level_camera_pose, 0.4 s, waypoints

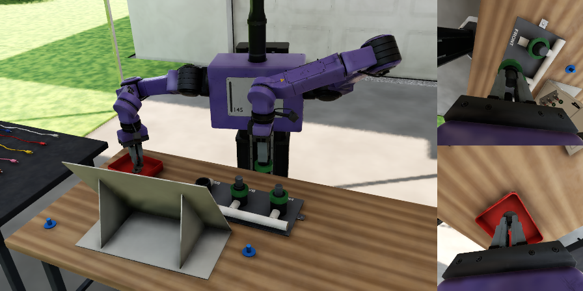R -332 719 1209, 0 100 0, -83 0 -56, 12. L 103 638 1058, 0 100 0, -25 0 -97, 23. Base. Camera 799, -3 49 87, 100 6 0
R417680552500600500417500444012 L526659515500600500475500403023 B500500500

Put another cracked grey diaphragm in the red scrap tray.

R417689552500600500417500444000 L526659515500600500475500403011
